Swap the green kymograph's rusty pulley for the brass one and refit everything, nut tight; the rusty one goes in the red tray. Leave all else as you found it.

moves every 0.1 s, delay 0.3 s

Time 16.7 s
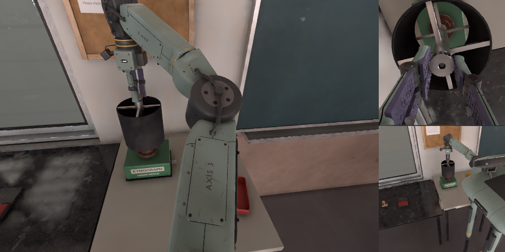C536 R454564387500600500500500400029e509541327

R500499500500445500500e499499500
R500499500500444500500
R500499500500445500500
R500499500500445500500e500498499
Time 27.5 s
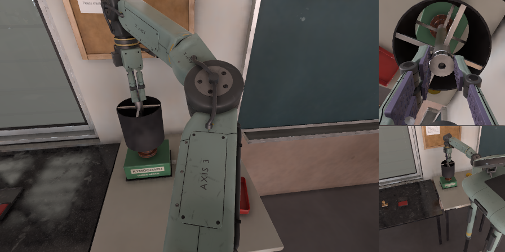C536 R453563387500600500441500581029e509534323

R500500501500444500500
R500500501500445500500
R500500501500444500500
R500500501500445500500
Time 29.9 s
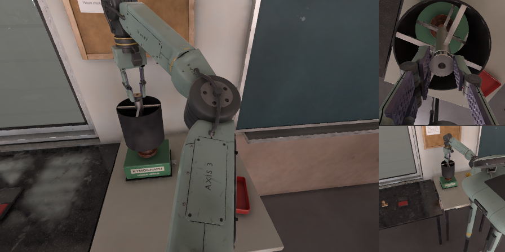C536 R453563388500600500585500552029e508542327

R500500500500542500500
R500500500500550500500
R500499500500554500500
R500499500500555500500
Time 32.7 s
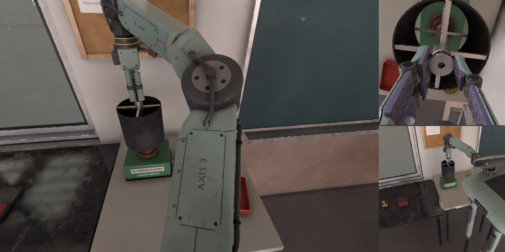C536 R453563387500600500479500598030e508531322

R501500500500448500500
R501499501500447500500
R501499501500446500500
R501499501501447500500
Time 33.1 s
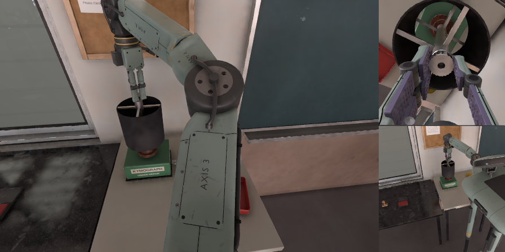C536 R453563387500600500435500576029e509534323

R501499501501447500500
R501499501500446500500
R500499501501447500500
R500498501501448500500
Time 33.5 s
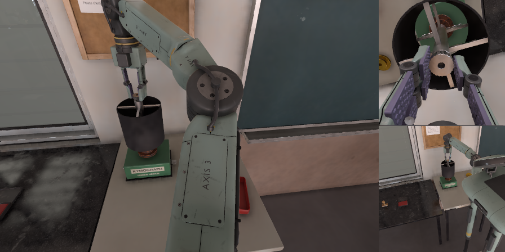C536 R453563387500600500400500506029e509536325

R500498502501447500500
R500498502501446500500
R500498502501447500500
R500498501501446500500
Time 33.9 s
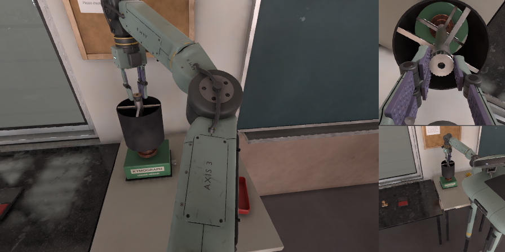C536 R454563387500600500427500432029e509538326

R499498501500446500500
R499497501500447500500
R499497501501446501500
R499498501500446500500e499499499
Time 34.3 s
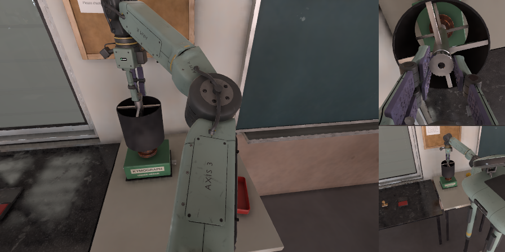C536 R454563387500600500499500400029e509540327

R500500501500455500500
R499500500500465500500
R499500500500481500500
hold
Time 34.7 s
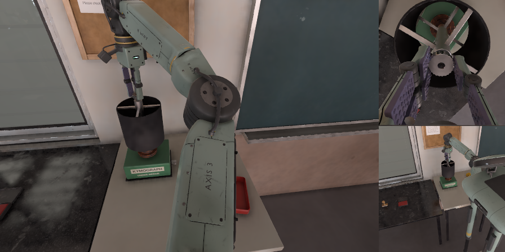C536 R454562387500600500571500430029e508541327

hold
R500494500e499493497
R501488500e497488494
R504486497e500488493
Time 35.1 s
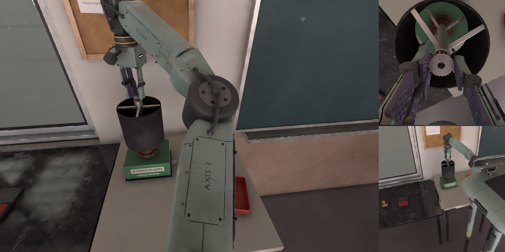C536 R454562387500600500590500457029e507541327

R511489493e510490493
R525498487500499500500e531496491
R536507480
R542513476
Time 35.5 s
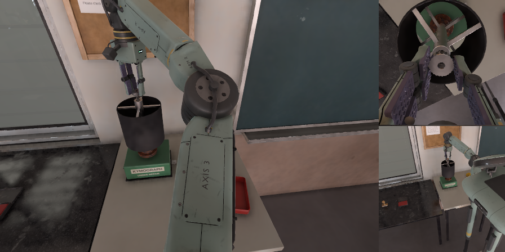C536 R454558387500600500590500456029e507537325

R540515476499499500500
R535520477
R530525479499499500500
R523529482499499500500
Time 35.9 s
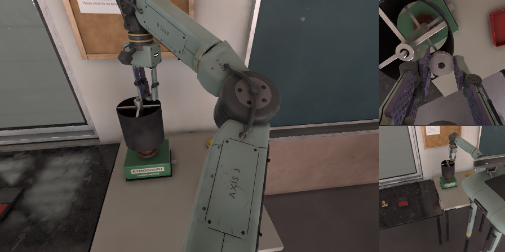C536 R468560379500600501590501457029e525538320

R517535483499499500500
R509540486e523513488
R504544487499499500500e519507487
R501546488e516512491
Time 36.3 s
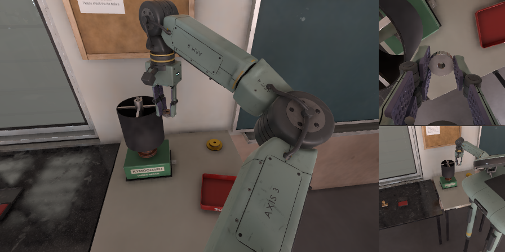C536 R481571370500600501591500459029e543544313

R499548489500499500500e514520496
R498549489e512523498
R498548489500499500500e511521497
R499549489e510524498
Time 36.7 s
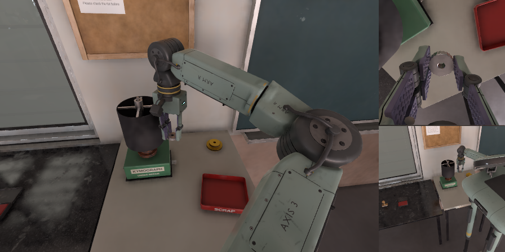C536 R484590364500600500592500460029e552550309

R498548489500499500500e509523498
R498549489
R499548489500499500500
R499545490
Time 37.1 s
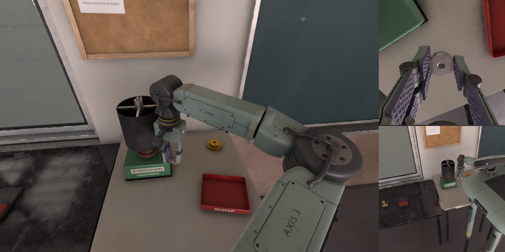C536 R483612360500600500592500461029e557560308

R499542492500499501500
R499533495
R499524498
R500514500
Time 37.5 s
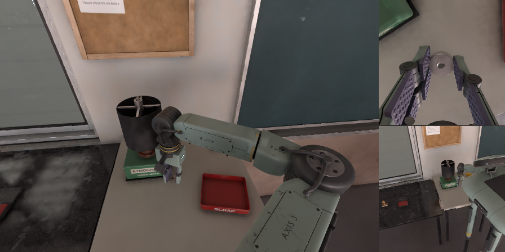C536 R483633355501600500593499463029e559569308

R500508500
hold
R500502500500500500517
hold
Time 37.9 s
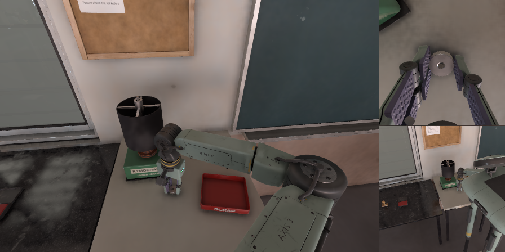C536 R482645353500600500593500463029e560575308

hold
hold
hold
hold
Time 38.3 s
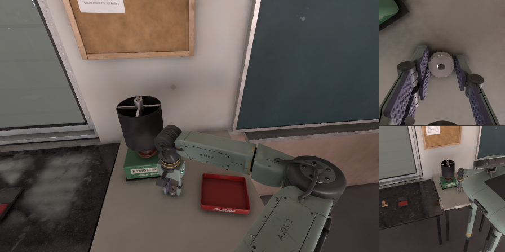C536 R482646353500600500593500463036e560576308

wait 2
R500490500
R500479501501499500500
R499467502504496500500
R498458503506493500500
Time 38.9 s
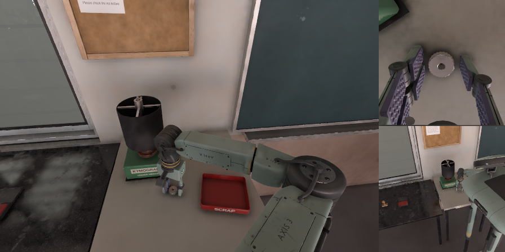C536 R482646354500600500593500463046e560576308

R497452504508490500500
R496448505510488501500
R495448505512487501500e504482490
R495448505512487501500
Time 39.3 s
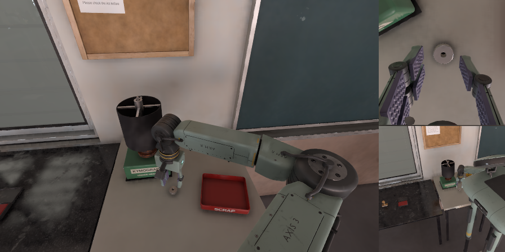C536 R482632354499600505595502469046e561568306

R495448506511487500500
R495447506511486500500
R495447506512486501500
R495447506512487501500
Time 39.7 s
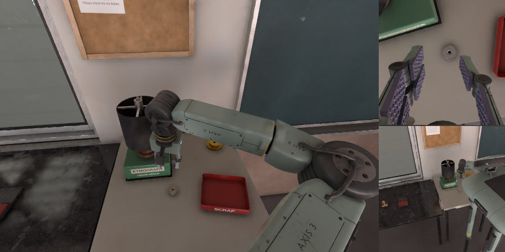C536 R480609356495598522599507488046e563560302

R494448508512487501500
R493451510512487501500
R488457514512487501500
R481464520512487501500
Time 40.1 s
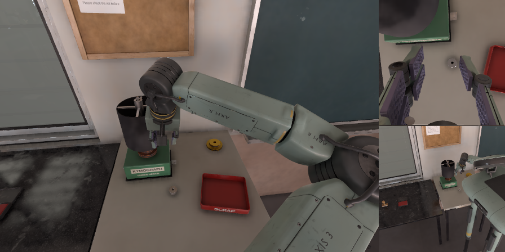C536 R478586359489592537599508510046e563553298

R474473528512487501500
R469480534512486501500
R469488534511488501500
R471495533509490501500
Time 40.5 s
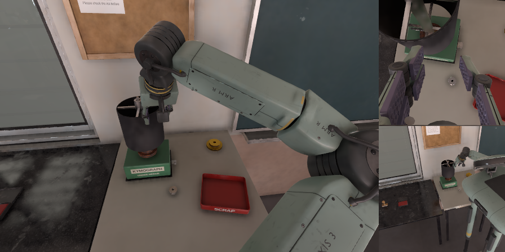C536 R472567365479584549595506530046e561550299

R479507526506494501500
R487518520
R493520513
R495517508
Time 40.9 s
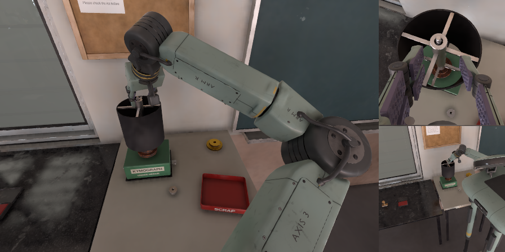C536 R459561379468576557588501548046e553551308

R498510504
R500504501
hold
hold
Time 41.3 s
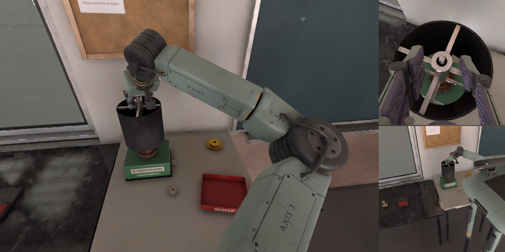C536 R455568385467574558587501550046e551554312

R500500499500500500490
R500500499500500500469
hold
hold
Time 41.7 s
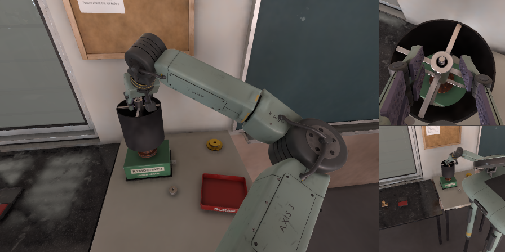C536 R455569385466574558587501550046e551555312

hold
hold
hold
hold
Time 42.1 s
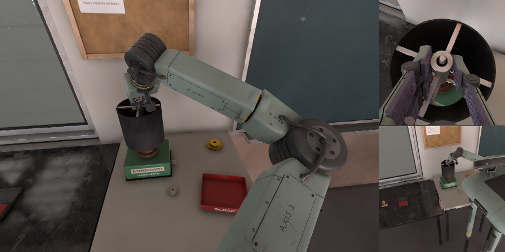C536 R455569385466574558587501550026e551555312

hold
R500499500
R500492500
R500481500
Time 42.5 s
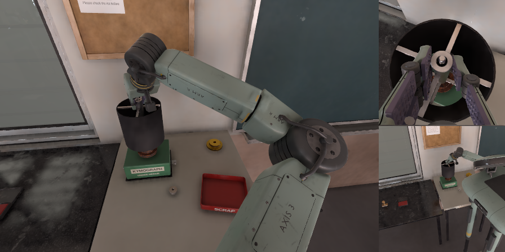C536 R455569385466574558587500550026e551555312

R500467499
R500458499
R500454498
R500453499
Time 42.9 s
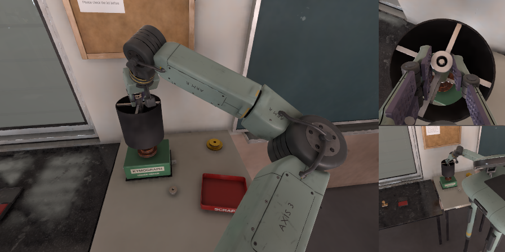C536 R455564385467575557587501550026e550553312

R500453499e487483502
R500455499e484492508
R500456499e483491507
R500456500e481489506
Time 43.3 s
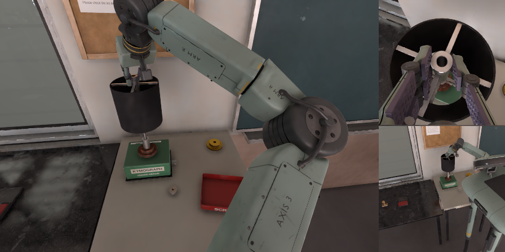C536 R455545385467575557587501550026e545544312

R500458499e480490507
R500463498
R499470495502501500500
R499477487502503500500
